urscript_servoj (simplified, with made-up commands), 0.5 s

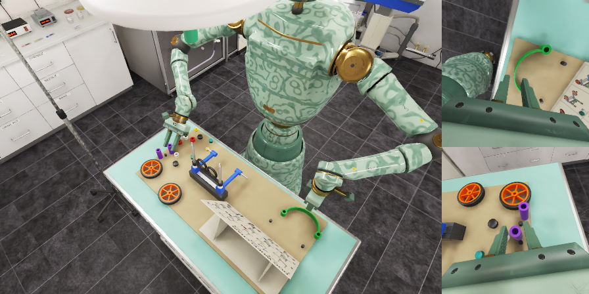R joints 50 55 -80 106 20 -51 -94, 526 -255 56, 70 12 -70, 18 -98 0, 33. L joints 35 73 -53 119 90 -90 -16, 361 363 85, 1 -1 -100, 100 7 0, 25. Torso joints 300. Base. Camera 878 424 958, -44 -44 -78, -69 73 -2
right: servoj([0.8652, 0.9680, -1.3938, 1.8496, 0.3517, -0.8854, -1.6404])
right: rq_move(178)
left: servoj([0.6069, 1.2776, -0.9248, 2.0694, 1.5721, -1.5639, -0.2858])
left: rq_move(197)
set_torso([0.300])
set_base([0.000, 0.000, 0.0000])

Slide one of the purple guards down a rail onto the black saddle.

right: servoj([0.8661, 0.9654, -1.3940, 1.8477, 0.3527, -0.8857, -1.6410])
right: rq_move(254)
